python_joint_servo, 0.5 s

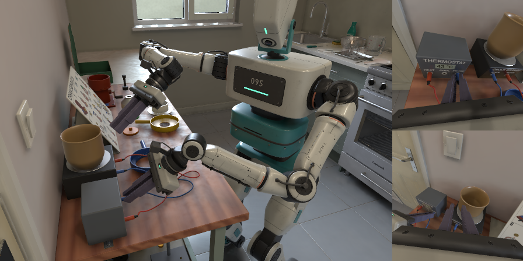R joints 103 53 -92 125 -132 80 80, 569 -207 214, 82 -5 -58, -6 -100 0, 22. L joints 52 8 -50 85 -144 65 39, 623 -81 51, 55 -50 -67, -37 -86 34, 9. Torso joints 299. Base. Camera 910 508 616, -60 -64 -48, -73 68 1
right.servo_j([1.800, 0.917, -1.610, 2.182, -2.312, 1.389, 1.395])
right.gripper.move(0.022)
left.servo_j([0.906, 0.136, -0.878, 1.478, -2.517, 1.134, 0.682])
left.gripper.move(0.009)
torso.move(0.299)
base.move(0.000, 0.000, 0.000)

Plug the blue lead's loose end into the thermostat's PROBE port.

left.servo_j([0.907, 0.134, -0.880, 1.475, -2.520, 1.132, 0.682])
left.gripper.move(0.022)
base.move(-0.001, 0.000, 0.001)
